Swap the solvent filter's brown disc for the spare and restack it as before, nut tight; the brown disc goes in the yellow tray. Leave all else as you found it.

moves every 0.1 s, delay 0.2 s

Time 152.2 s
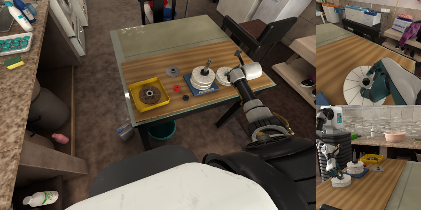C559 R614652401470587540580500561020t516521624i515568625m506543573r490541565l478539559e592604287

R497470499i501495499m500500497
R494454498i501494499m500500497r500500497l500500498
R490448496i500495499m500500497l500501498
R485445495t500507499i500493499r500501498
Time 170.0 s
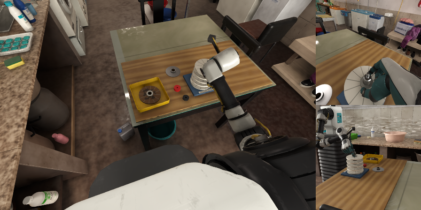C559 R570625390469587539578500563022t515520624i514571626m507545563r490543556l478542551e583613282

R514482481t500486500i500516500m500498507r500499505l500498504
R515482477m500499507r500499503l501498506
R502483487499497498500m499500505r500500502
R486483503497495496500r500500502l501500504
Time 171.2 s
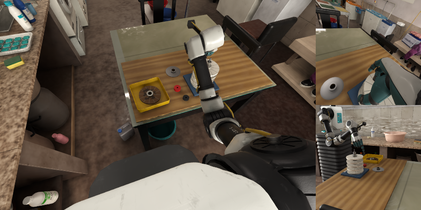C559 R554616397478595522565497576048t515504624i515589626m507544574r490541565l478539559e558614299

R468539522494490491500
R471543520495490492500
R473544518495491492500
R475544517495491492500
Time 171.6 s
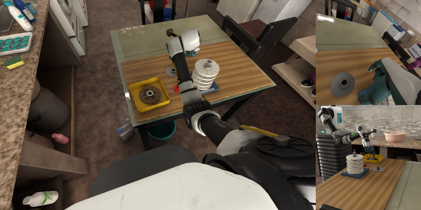C559 R538631408490599508549498587048t515504624i515589626m507544574r490541566l479539560e539610306

R480540514496493494500
R489535508498496496500
R496525502
R500513499501500500500
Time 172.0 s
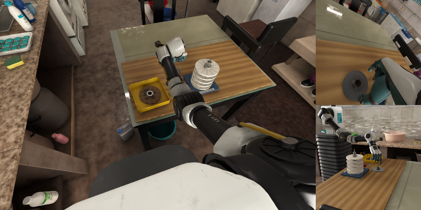C559 R529648415499600499539501592048t515504624i515589626m507544574r490541566l479539560e529603311

hold
hold
hold
hold
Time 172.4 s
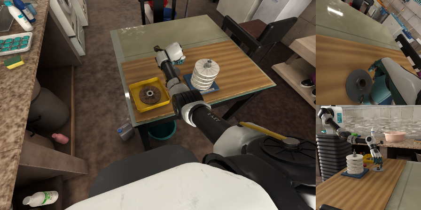C559 R529654415500600500538500592048t515504624i515589626m507544574r490541566l479539560e528602312

hold
hold
R501498499
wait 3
Ri500501500m500500501
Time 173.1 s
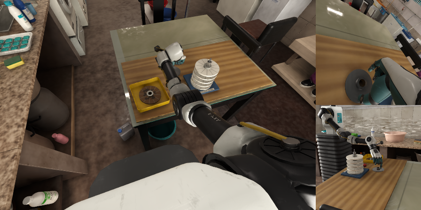C559 R529654415500600500538500592048t515504624i515589626m507544574r490541566l479539560e529602312

Rt500496500i502505500m499501512
Rt500491500i505511500m498514535
Rt500486499i506511500m499537547
Rt500488499i506511499m501557538
Rm502549517
Rm501529502
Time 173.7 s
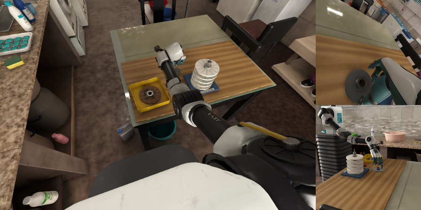C559 R529654415500600500538500592068t515495624i520600626m505555608r490541566l479539560e529602312

Rm500511499
hold
hold
R498500498t500515502i501490501m500489500
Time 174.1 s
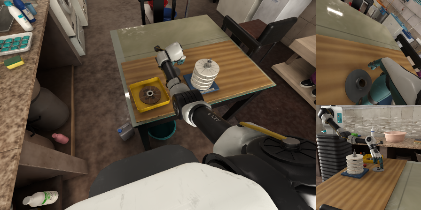C559 R529654415500600500538500592096t515488623i523604625m506604625r490541566l479539560e529602312

R497502497t500516502i501488501m500488500
R497503497t500514501i500489500m500489500
R499503498t500509499i500492499m500488500
R499506499t500509500i500491500m500488500
R500509499t500512500i500489500m500488500
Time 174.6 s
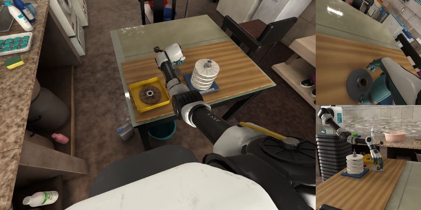C559 R528655415500600500538500592075t515503625i524592626m506595625r490541566l479539560e528602312

R499509498t500512500i500488500m500488500
R500506498t500509500i500489500m500488500
Rt500509500i500488500m500488500
R500500499t500509500i500487500m500487500
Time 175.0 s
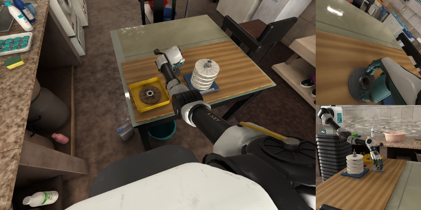C559 R528659415500600500538500592050t515515625i524580626m506580626r490541566l479539560e528601312

Rt500510500i500494500m500494500
Rt500505500i500497500
Rt501505499i499496499m500497499
Rt501515496i499491498m500492497r500500498l500500498
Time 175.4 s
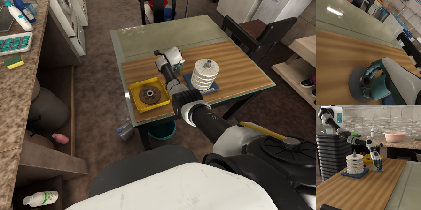C559 R529659415500600500538500592029t515523625i524568626m506567626r490541566l479539560e528601313

Rt502524492i498486496m500487495r500500497l501500497
Rt503526491i498486495
Rt503527491i498484495m500486495r500500497l501501497
R499497498r500500497
R501484497500499500500i498485496l500500498
R503468496500497500500r500500497l500500498
R511452493501493500500
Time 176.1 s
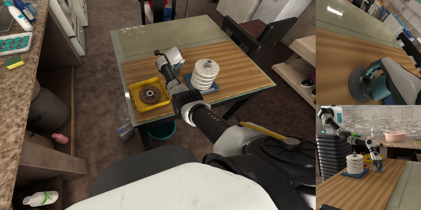C559 R529659415500600500538500592026t515525624i524566626m507566626r490541561l479540555e528601312

R518446488500490500500t503525492i498486496m499488495r500501497l500501498
R523443485500487499500t503524493i498487496l500501498
R523444485500486500500t503523493r499501498
R524445484500486500500m499489495r499501498l500501499
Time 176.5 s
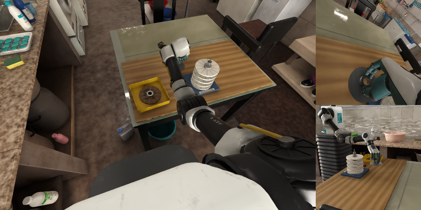C559 R534642411500600500529500596026t515525624i524566626m507566626r490541558l479540553e533606309

R526447483500486500500t502522494m499489496l500501499
R529450482499484500500i498488496r500501499
R533452480499483500500m500490496r500501499
R538457477500485500500
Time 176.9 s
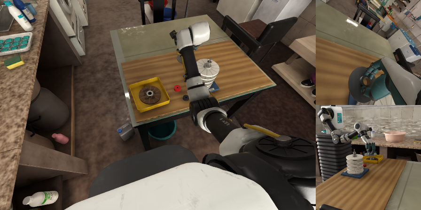C559 R544622405500600501509499600026t515524625i524566626m506565625r490542556l478542551e545608308

R541464474500487500500
R543472473500488500500
R541482474500488500500t502524493
R530497480499491500500
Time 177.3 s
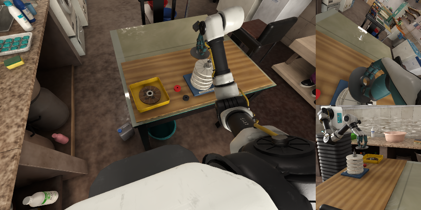C559 R559607396500600501489499599026t515524625i524566626m506565625r490543556l478542551e567604307

R518509487499495501500
R506510495
hold
hold
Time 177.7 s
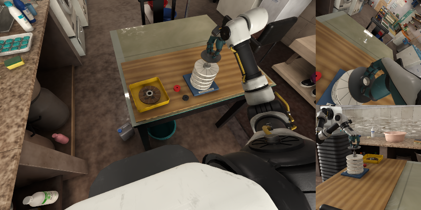C559 R569608390500600500478500598026t515524625i524566626m506565625r490543556l478542551e590597298

R500497499
hold
R501502499
R502512500
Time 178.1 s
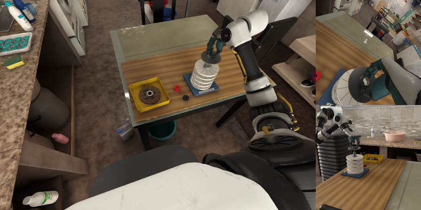C559 R569608390500600500478500598026t515524625i524566626m506565625r490543556l478542551e592596297

R501519500
R500520500
R499515499
R499512498
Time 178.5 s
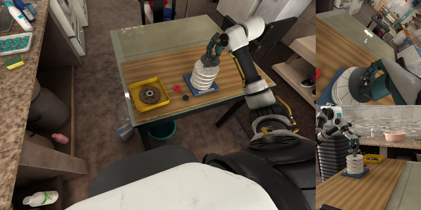C559 R570613390500600500478500598026t515524625i524566626m506565625r490543556l478542551e591598295

R500510499
R500509499
R500507499
hold
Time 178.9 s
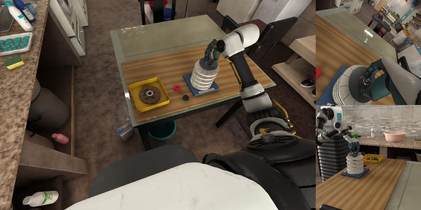C559 R570620390500600500478500598026t515524625i524566626m506565625r490543556l478542551e591600293

hold
R500499499500501500500t501519495i499490497m500492497
R500499499500502500500t500506499i500497499m500497499
R500497499t500499500i500501500m500501500
R500494499t500497500i499503500m500503500
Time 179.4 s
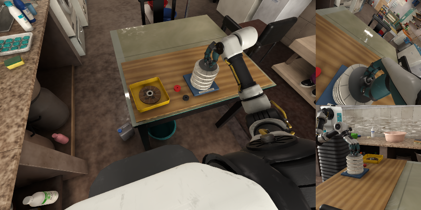C559 R570622390500600500479500598026t516524625i524566626m506565625r490543556l478542551e590601293

R499482499t500495500i499505500m500505500
R498471498t500484499i500517499m500518499r500498504l500498504
R495468498t500478500i500525500m500525500r500499504l500499503
R492475497500501500500t500483500i500520500r500498507l501498506
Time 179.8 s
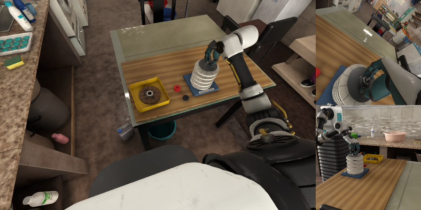C559 R570619390500600500480500598032t516521625i524569626m506568625r490543556l478542551e590601293

R482495494500503500500
R472514490500505499500i500502500r500500504l500500503
R463529487500506500500r500500502l500500502
R460532487500506500500r500500502l500500502
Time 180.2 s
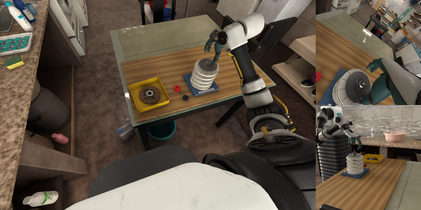C559 R568610390500600500481500598075t516501625i524592626m506591625r490541561l478540556e589599296

R459536487500507500500r500500502
R459537487500508499500r500500502
R461540487500507499500
R463541487500506500500
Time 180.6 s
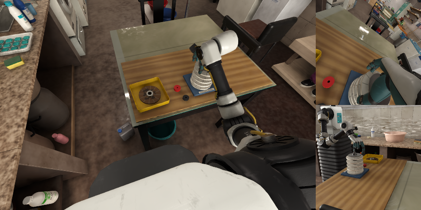C559 R552624385500600500491500600078t515500625i524593626m506593625r490540565l478539559e571614292

R467541488500506500500
R471542490500506500500
R481537493500504499500
R491531496
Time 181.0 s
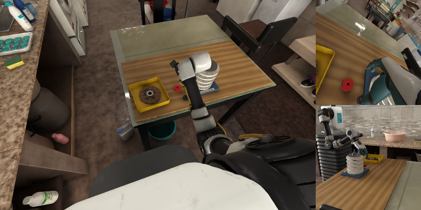C559 R539639381500600500499500600078t516500625i524593626m506593625r490540566l478539559e550624283

R497517498
hold
hold
hold
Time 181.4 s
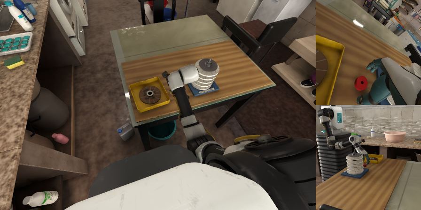C559 R533654378501600500504500600078t516500625i524593626m506593625r490540566l478539559e543626278

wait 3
R499498500
hold
hold
R499499499
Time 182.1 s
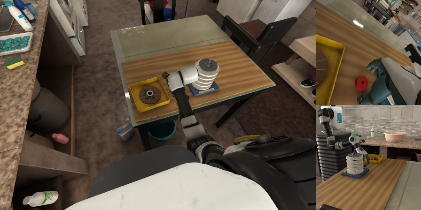C559 R533654378501600500504500600078t516500625i524593626m506593625r490540566l478539559e543626278

hold
R499504498t499511500i500490500m500488500
R499512497500501501500
R499516497t500510500i500490500m500488500
R499512499t500509500i500490500m500488500
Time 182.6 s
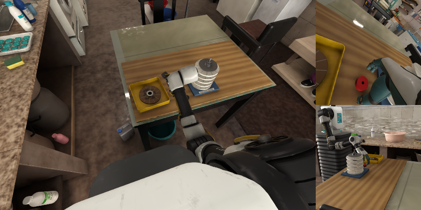C559 R533654379501600500504500600074t515502625i524591626m506590625r490540566l478539559e543626278

R499506499t500509500i500489500m500488500
Rt500509500i500488500m500489500
R500499499t500509500i500493500m500495500
Rt500502500i500498500m500499500
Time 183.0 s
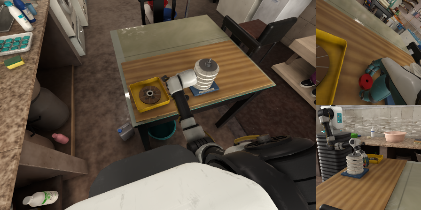C559 R532660378500600500505500600045t515515625i524577626m506573626r490540566l478539559e543627276

Rt500504499i499498499m500497499r500500499
Rt501508498i499495499m500494498r500500497l501500497
Rt501510497i499495498
Rt500513498i499493499m500492498r500500497
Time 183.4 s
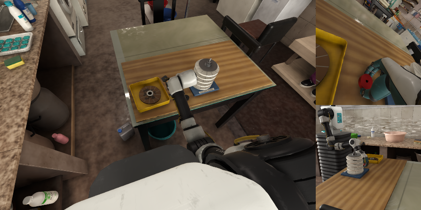C559 R533660378500600500505500600036t515519625i524571626m506570626r490540566l478539559e543627276

R499491499m500492498r500500497l501500498
R500477499t500512498l501500498
R502462501501498500500r500500497l500500498
R506452502500496500500r500500497l500500498
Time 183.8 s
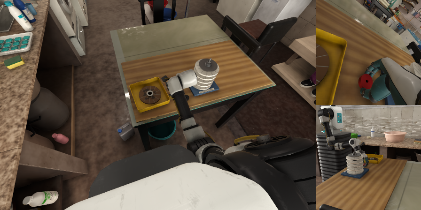C559 R533660378500600500505500600033t515520624i523569625m506568626r490540562l479539556e543627276

R511447503500495499500t501514497l500500498
R514446503500494500500r500501497l500501498
R517447504500494500500t500513498l500501498
R521449506500494500500i500493498m500492497
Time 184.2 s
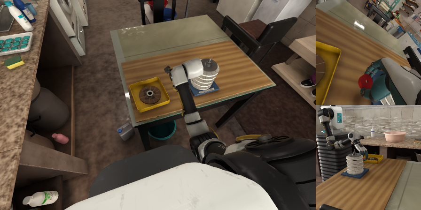C559 R535643379500600500500500600033t515520624i523569626m506568626r490540559l479539553e547625282

R525452507500494500500t500512498i500494499r500501499l500501499
R530456508500493500500
R535459510500493500500i499495499m500493498l500501499
R539463511500494500500t501514497r499501499
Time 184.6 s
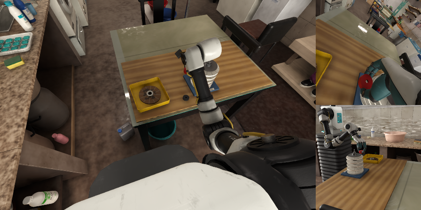C559 R543623381500600501492499600033t515520625i524568625m506568625r490541557l478541552e560618292

R541469512500495500500t501513498
R541477512500495500500
R536487510500496500500
R524502506500497500500t501515497i499494498m499492497r500501500
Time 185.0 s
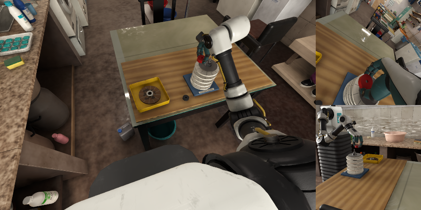C559 R559609386500600500483500599033t515520624i524568626m506568626r490542556l478542551e581604298

R511509503t501517496i499493498m499491496
R503506500t501515497i499494498m500492497
Rt501513498i500495499m500493498
hold
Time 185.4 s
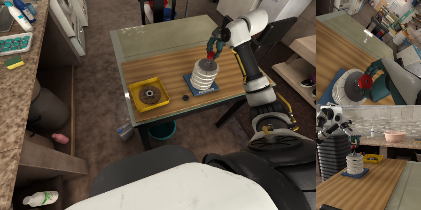C559 R569608389500600500478500598033t515520624i524568625m506567625r490543556l478542551e591597297

hold
R500499500
R500500501
R499501502
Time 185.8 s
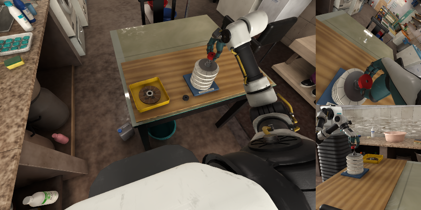C559 R570609389500600500479500598033t515520625i524569625m506568626r490543556l478542551e592597296

R499502501
R499503500
R499504499
R499504499
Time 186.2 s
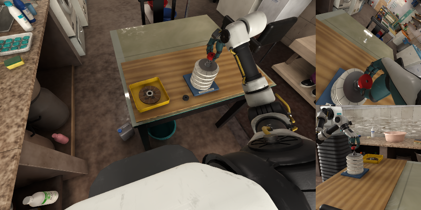C559 R570610390500600500479500598033t515520625i524569625m506568626r490543556l478542551e591597297

R499504499
R499504499
R499504499
R499503499
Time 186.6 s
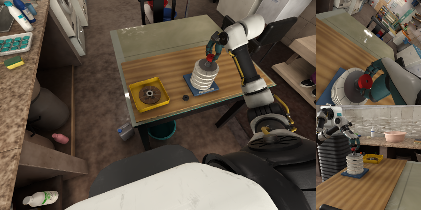C559 R570612390500600500479500598033t515520625i524569625m506568626r490543556l478542551e590598296

R499503499
R499503499
R499504499
R499504499
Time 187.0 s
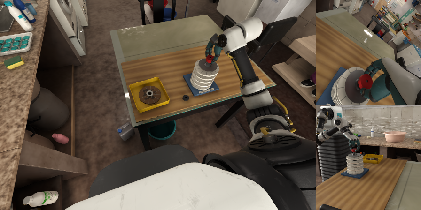C559 R570615391500600500479500598033t515520625i524569625m506568626r490543556l478542551e590599295

R499504498
R499503498
R499503499
R499503499
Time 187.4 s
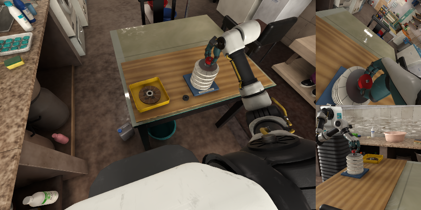C559 R570617390500600500479500598033t515520625i524569625m506568626r490543556l478542551e590600295

R499502499
hold
hold
hold
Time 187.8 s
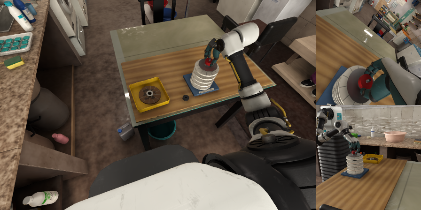C559 R570619390500600500479500598033t515520625i524569625m506568626r490543556l478542551e590601294

R500498499500501500500t501506499i499497500m500496499
R500498499500502500500t499500500i500499500m500499500
R499497499t500498500i500502500m500502500
R499494499t500496500i500504500m500504500
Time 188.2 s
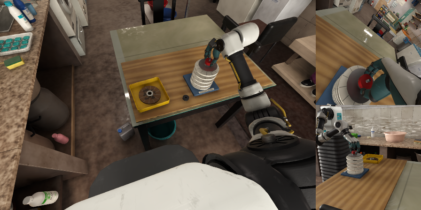C559 R570619390500600500479500598034t515520625i524569626m506568626r490543556l478542551e590601294

R499483499t500491500i500512500m500513500r500499502l500499501
R498474498t500482499i500521499m500523499r500500504l501498505
R494477493500501500500t500487500i500517500m500518500r500499504l500499504
R488487487500502500500r500497504l501498504
